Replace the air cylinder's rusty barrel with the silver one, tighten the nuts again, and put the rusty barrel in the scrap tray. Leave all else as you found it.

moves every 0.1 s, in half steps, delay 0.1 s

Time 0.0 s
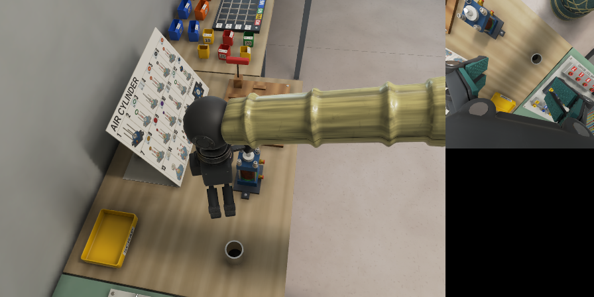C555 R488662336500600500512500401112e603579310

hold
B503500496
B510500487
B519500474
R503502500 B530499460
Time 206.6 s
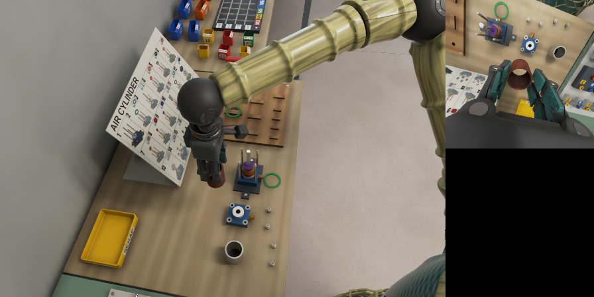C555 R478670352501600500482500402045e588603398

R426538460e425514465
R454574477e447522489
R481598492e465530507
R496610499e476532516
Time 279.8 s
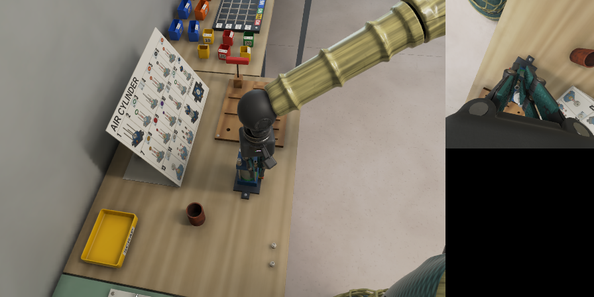C555 R510693368500600501400500492025e617586388

hold
hold
hold
R500480497
R502462494500496500500
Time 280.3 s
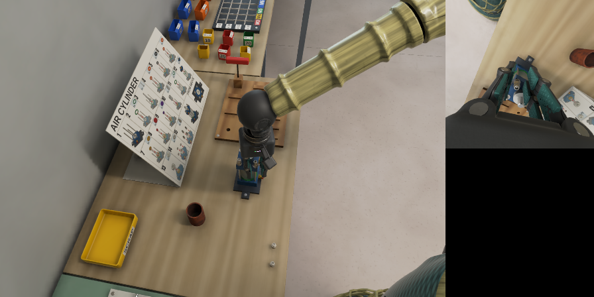C555 R510692368500600500400500492026e618586388

R508452475500478500500
R516456453500458500500e521506513
R524474429500440500500e516512521
R530492413500426500500e506516524
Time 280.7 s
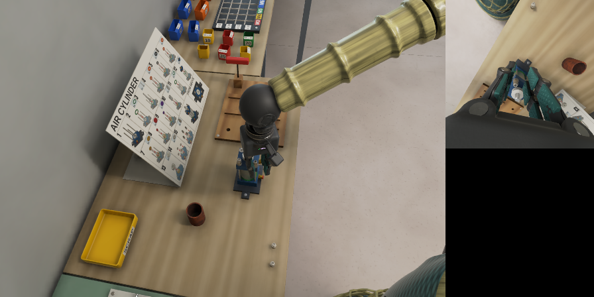C555 R512683361500600501404500471026e622586389

R531498405498420499500e496516523
R532500404498418499500e490516521
R534502405498418499500e483516520
R532504407498420499500e476518519
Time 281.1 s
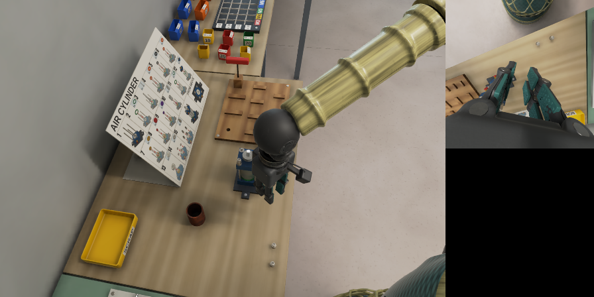C555 R519683340500600501437501422026e621589393

R528524418498430499500e466518515
R523550433498442499500e457518513
R514580459497466500500e451516511
R505600485497488500500e449516507
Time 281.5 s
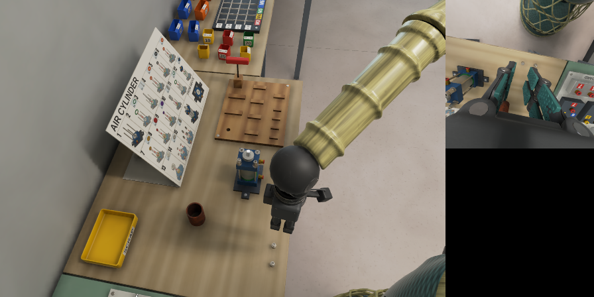C555 R525690324500600501480501402026e612592395

R500604497e448516503
R500598500e448516500
R500574500e459512499
R501550498e471508497
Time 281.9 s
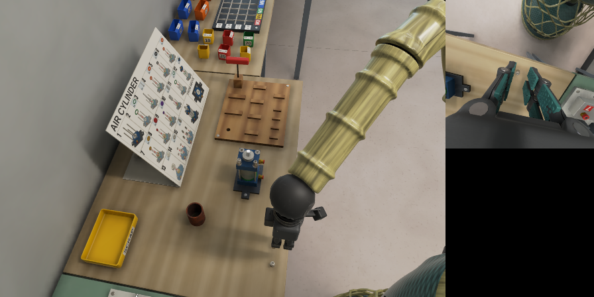C555 R525711324500600500482500402026e601595395

R500524500
hold
hold
hold
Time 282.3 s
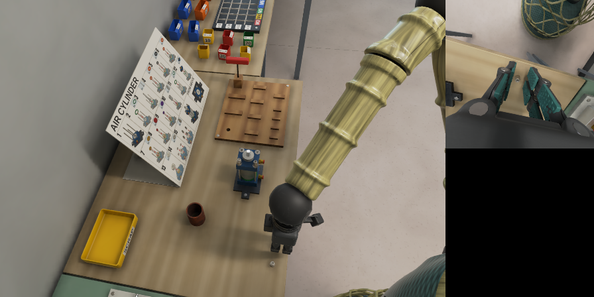C555 R525716324500600500482500402026e600596395

hold
R500516500
R501532498
R500536497
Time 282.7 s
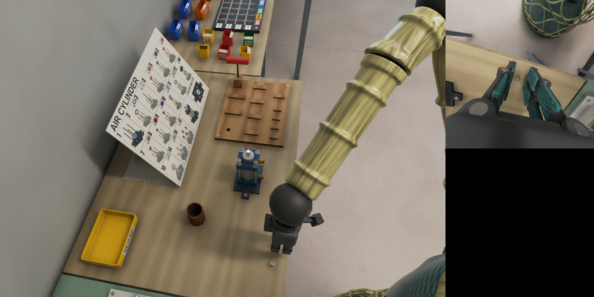C555 R525718324500600500482500402026e598596394

R498530499e480508499
R500518500
hold
R500498500
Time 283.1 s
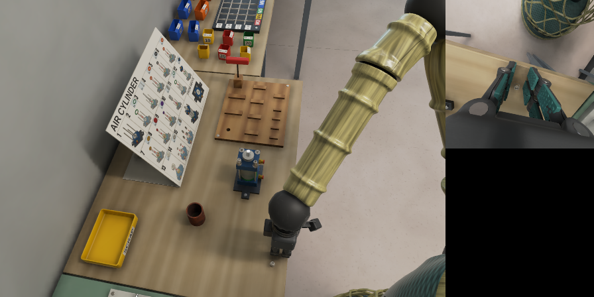C555 R525723324500600500482500402026e595597394

hold
R500500500500500500474
hold
hold
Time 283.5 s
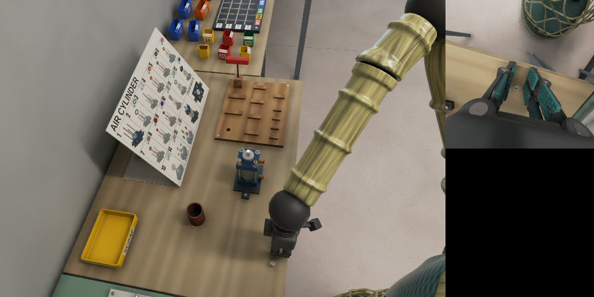C555 R525723324500600500482500402021e595597394

hold
hold
hold
R500480500
R500460500
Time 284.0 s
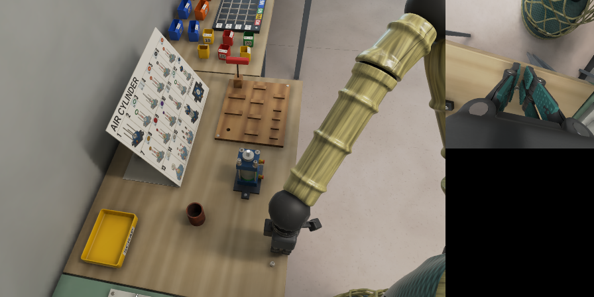C555 R525723324500600500482500402011e596596394

R501432498e539490507
R500414500e550490509
R500398500e556486506
R500392500e554488504
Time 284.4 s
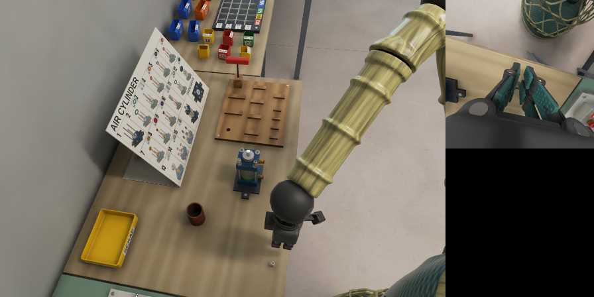C555 R525707324499600500482500402011e607594395

R498392506501496498500e550492506
R494402519501488498500e544502514
R489438553500466500500
R484474589500444500500
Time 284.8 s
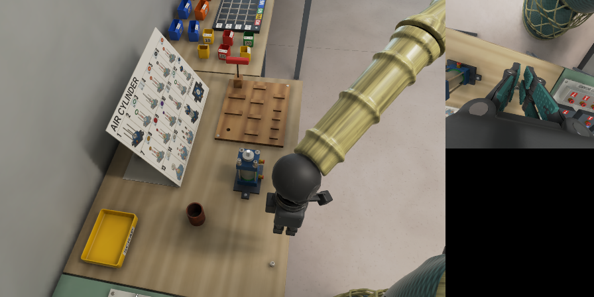C555 R524685327499600500489500401011e616595400

R480498609498434499500
R479502611501434498500e516578580
R479502608503432500500
R480502609502432501500
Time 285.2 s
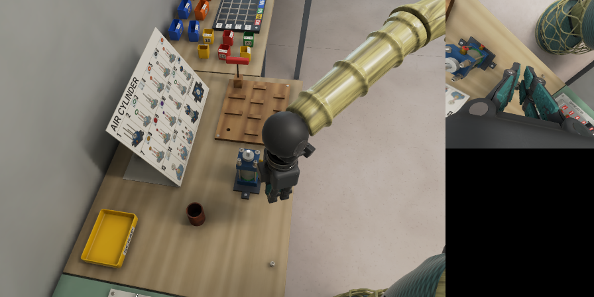C555 R520684349500600499536499407011e621612417

R480502609502432501500
R480502609502432501500e516562546
R478502605503434500500e512560542
R481506599503438500500
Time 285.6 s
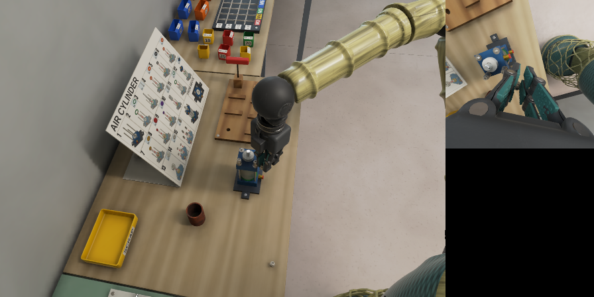C555 R516684373500600499577500436011e625625427

R486520572502454501500
R491534545502472501500
R493534520503486500500
R498524506
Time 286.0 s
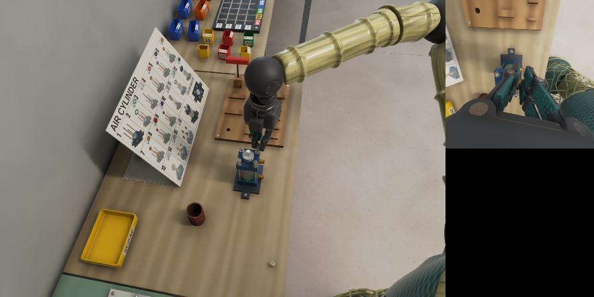C555 R513689387500600500592500461011e626632431

R501516498
R501514498
hold
hold
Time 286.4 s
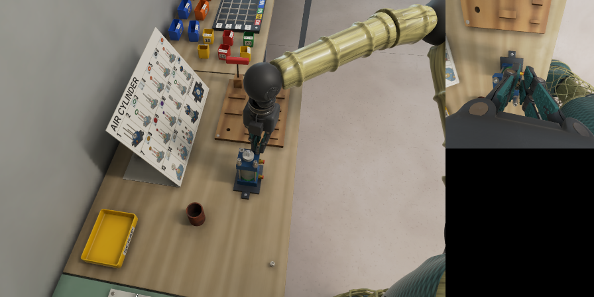C555 R513692387500600500592500462011e625632431

R501502498
hold
R501502498500504500500
R504502495500530500500e503498500
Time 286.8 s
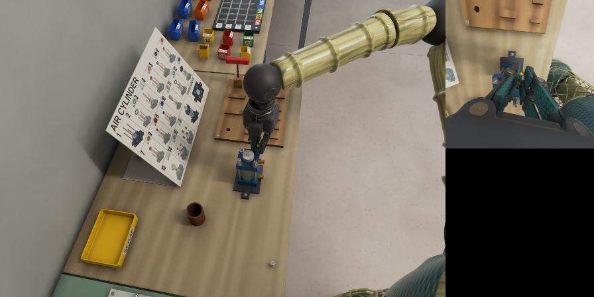C555 R513692387500600500592500460011e626632431

R508502494500558500500
R509502492500570500500
R508502491500574500500e508480488
R506502490500574497500e505480488
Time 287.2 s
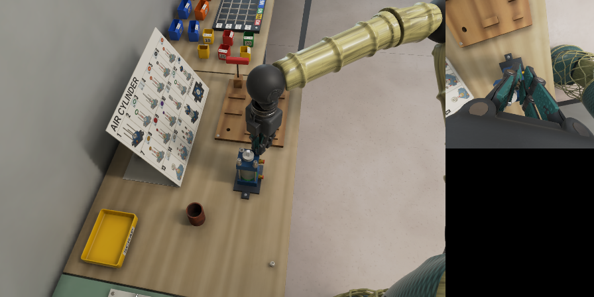C555 R515692386499600500563501423011e628629429

R503502490500574497500e502476486
R503502490500574500500e503474484
R501502490500568500500e500474484
R500502494500544500500e499482489
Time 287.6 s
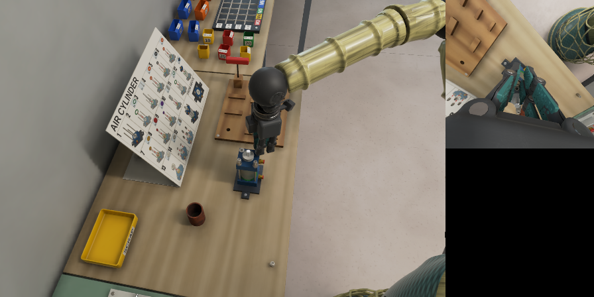C555 R516692384499600500515500401011e628623426

hold
hold
hold
R499502502501500498515
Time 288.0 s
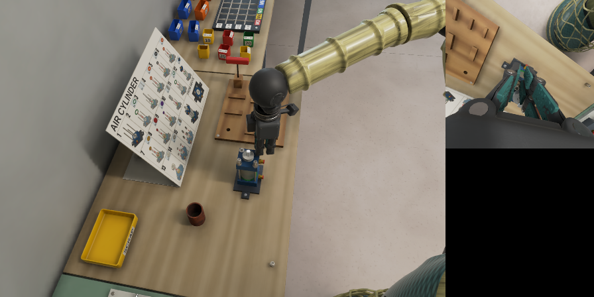C555 R516692383499600500508500400011e628623426

hold
R499502502500500500500
hold
R500498497
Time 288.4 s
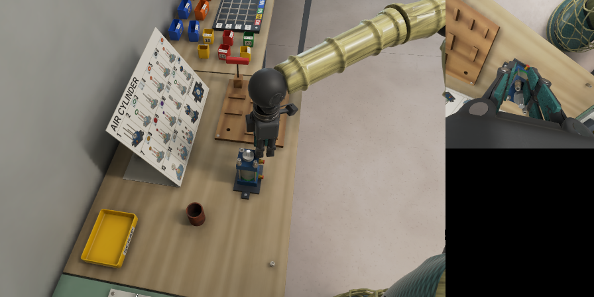C555 R516693384500600500508500400026e628623426

hold
hold
hold
R501482498
R500466494
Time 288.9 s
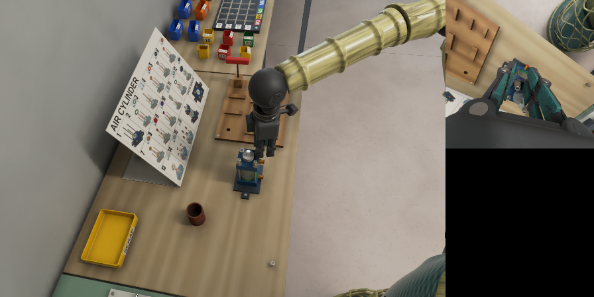C555 R516692383500600500508500400026e628622425

R499454473500504500500
R499454446500506500500e487470478
R496470418500508500500e474466472
R495490401500510500500e465462467
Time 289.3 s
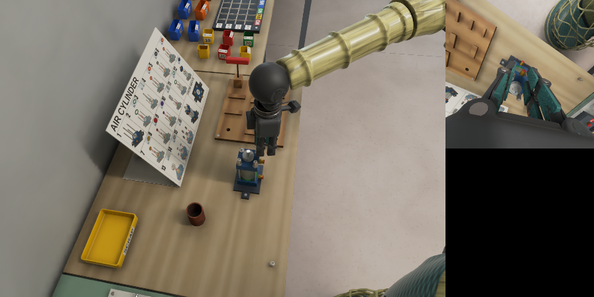C555 R516683376500600500505500400026e626616421

R496498394500512500500e459458462
R497498392500512500500e457456458
R497500392498510499500e457456455
R497500392498512499500e455458451
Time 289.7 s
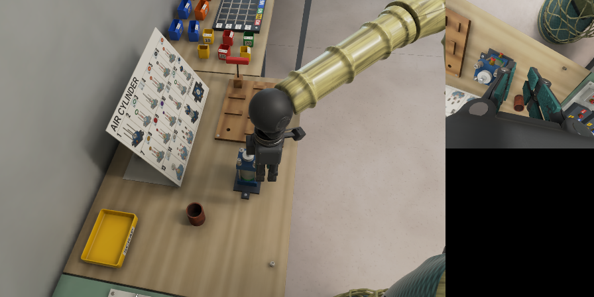C555 R515682353500600501497501400026e617606412

R497500395498512499500e455458448
R497500392499512502500e455458445
R497500392499512502500e456460441
R496504397500510500500e454464440
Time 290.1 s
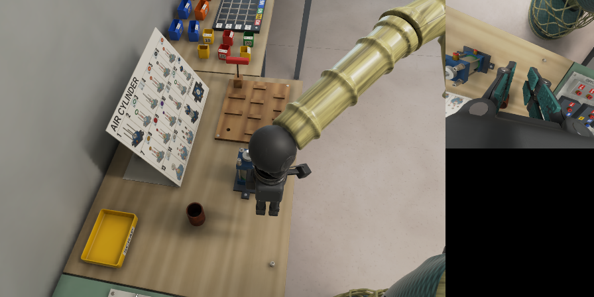C555 R515683330500600501488501401026e607597399

R497528414498508499500
R498558435497506500500
R499584465497504500500e450502481
R499598489e451516495
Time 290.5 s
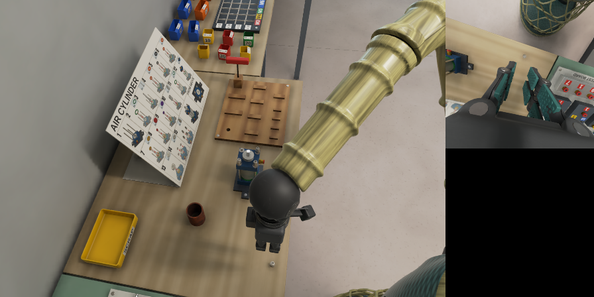C555 R514691314500600501482501402026e596593390

R500600500e455520501
R502592501e457520500
R500568500e466514497
R501546498e476510498
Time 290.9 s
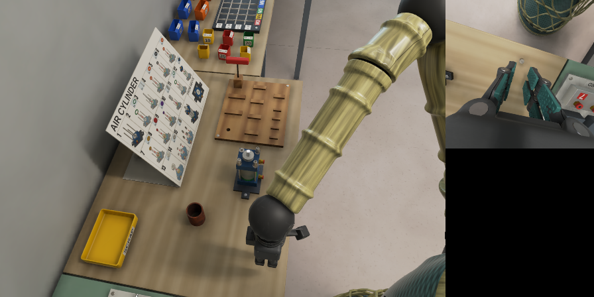C555 R514711313501600500482500402026e587597389

R500522500
hold
hold
hold
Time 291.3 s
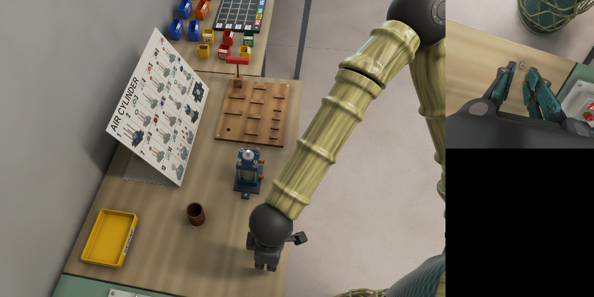C555 R514716313500600500482500402026e585597389

hold
R500516500
R500532500
R498536499
R500530500e481508497
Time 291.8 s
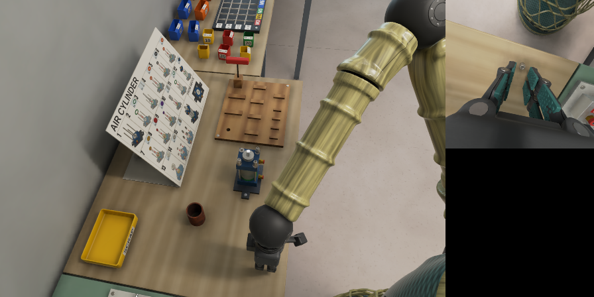C555 R514720313500600500482500402026e582598388

R500516500e492506501
Re497502500
hold
hold
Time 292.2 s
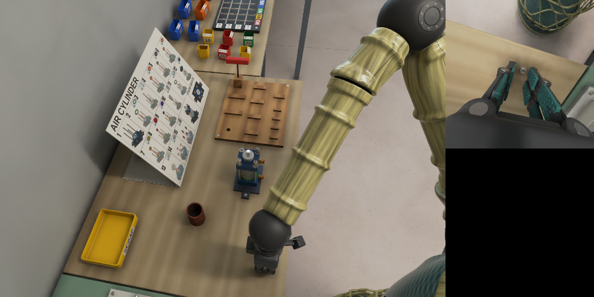C555 R514723313500600500482500402026e581599388

R501500498500500500474
hold
hold
hold
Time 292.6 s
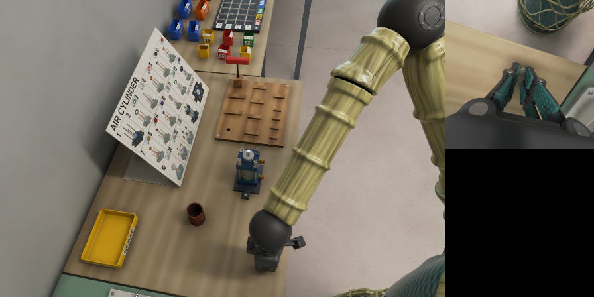C555 R514723313500600500482500402011e581599388

hold
hold
R500482500
R500462500
R500434500e538488508
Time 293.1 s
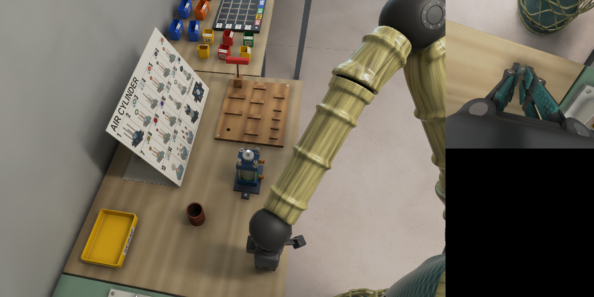C555 R514719313500600500482500402011e584598388

R500414500e546486511
R500400500e550484509
R500392500e550482506
R499394504e549484505
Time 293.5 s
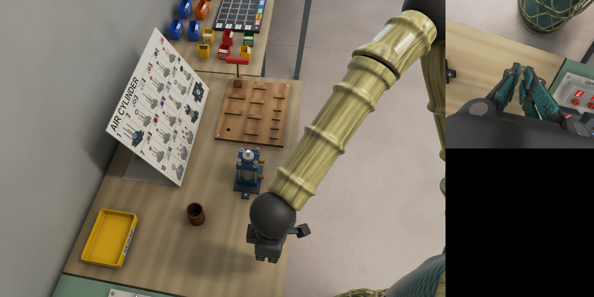C555 R514699313500600500482500402011e594594390

R494402516500502500500e546488508
R487436552501504498500e539504523
R480470585501508498500e532520540
R474494604500508500500
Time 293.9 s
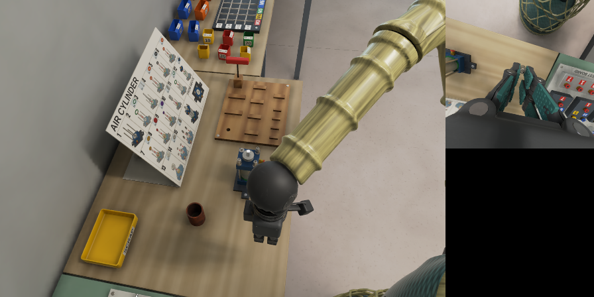C555 R512684323500600500479500402011e603595395

R473502609500508500500
R474502607502508501500
R473502606503510500500e520528538
R474502607503510500500e516530537
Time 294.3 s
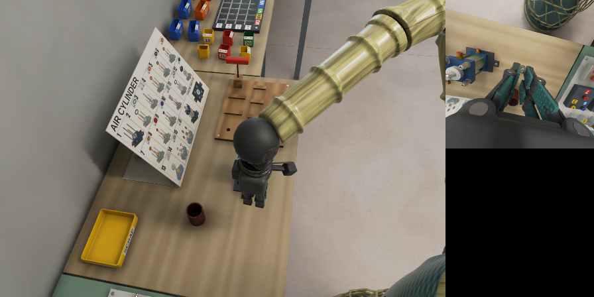C555 R506684346500600499473499404011e609601405

R474502607503508500500e517528533
R474502604502508501500e515526529
R474502604502510501500e510524525
R473502606503510500500e508524525
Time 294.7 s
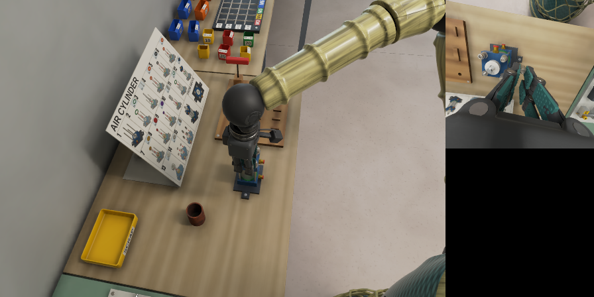C555 R501684369500600499466499406011e612607412

R475506600503508500500
R482520574500506500500
R488534548
R495534522503502500500
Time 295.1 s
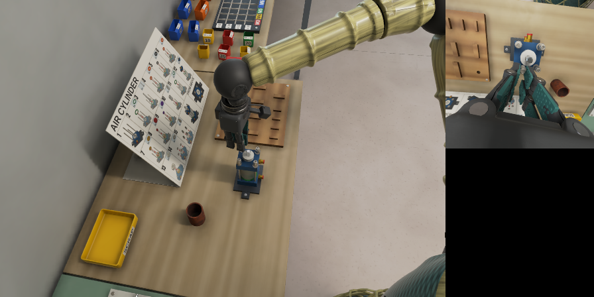C555 R497688386500600499462499407011e612612416

R498524506
R500516497
R500514497
hold
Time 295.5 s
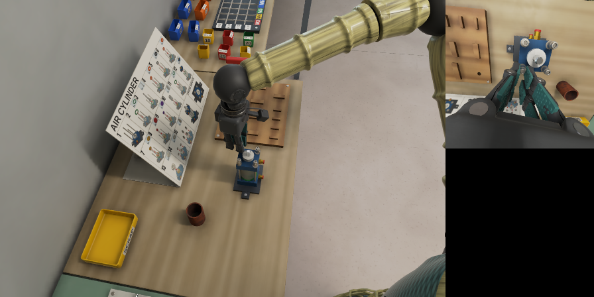C555 R497692386500600500462500408011e611613416

R500504500
hold
hold
R502502504500530500500e504494495
R505502507500560500500
